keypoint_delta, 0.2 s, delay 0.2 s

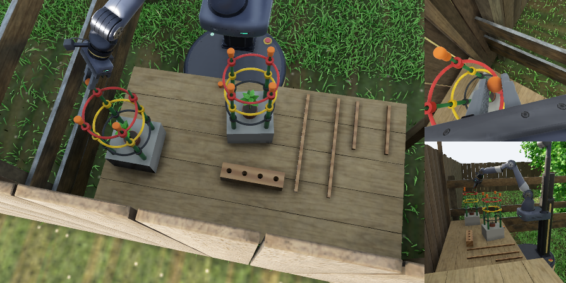R -464 991 560, -51 80 -32, -53 0 85, 22. Base. Camera 2087, -8 94 33, 100 8 0

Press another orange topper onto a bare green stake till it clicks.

R500508500489500519512500482
